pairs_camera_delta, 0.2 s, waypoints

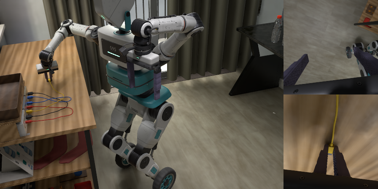R -627 -103 2076, -17 50 85, -91 25 -33, 14. L 10 -17 1231, 4 85 52, -71 -34 62, 128. Base. Camera 991, -4 -85 -52

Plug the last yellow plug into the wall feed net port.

R: position x=+0 y=-20 z=-24 rotation rx=+0.0 ry=-0.4 rz=-0.3 grip=-14 | base forward=+0 left=+0 turn_left=+0.0
